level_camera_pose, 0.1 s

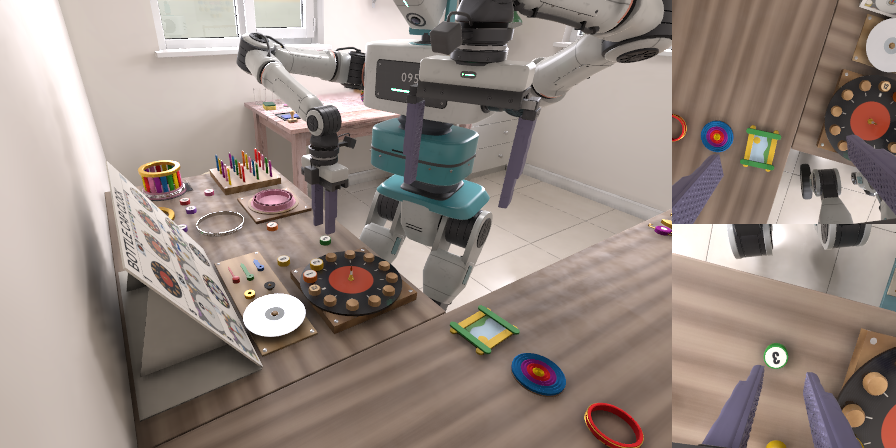R -26 473 840, -1 100 -1, 59 0 -81, 41. L 172 220 508, 0 100 0, -82 0 57, 128. Base. Camera 537, 0 49 87, 100 -1 0
R493618460499600499559500419041 L543555377500600500418500557128 B500500500

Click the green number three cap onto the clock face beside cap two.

R494622464500600500558500418041
